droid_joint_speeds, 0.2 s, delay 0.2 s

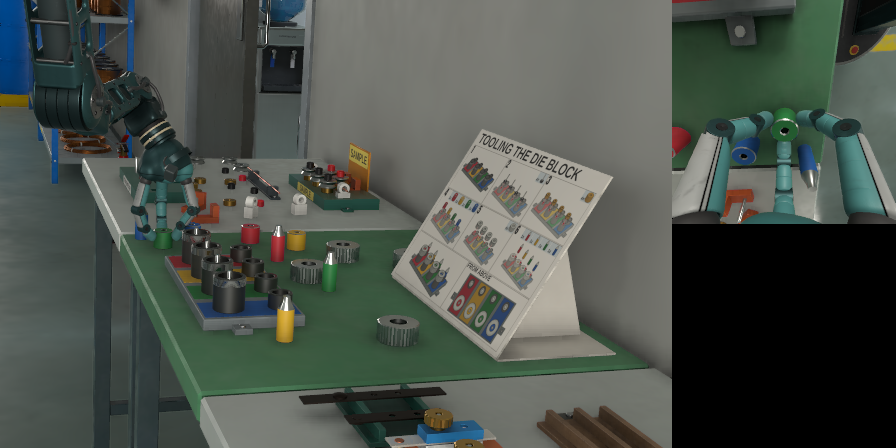R joints -63 10 83 -40 -96 -87, 301 277 830, 0 0 -100, -83 55 -1, 32, tips 0 -23 153, 22 13 152, -21 12 152. Torso joints 779. Base. Camera -14 -1561 1296, 32 92 -23, 95 -31 6

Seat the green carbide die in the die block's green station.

[0.00, 0.00, 0.00, 0.00, 0.00, 0.00, 0.91, 0.000, 0.060, -0.025, -0.073, -0.037, -0.033, 0.067, -0.041, -0.033, 0.000, 0.000, 0.000, 0.00]
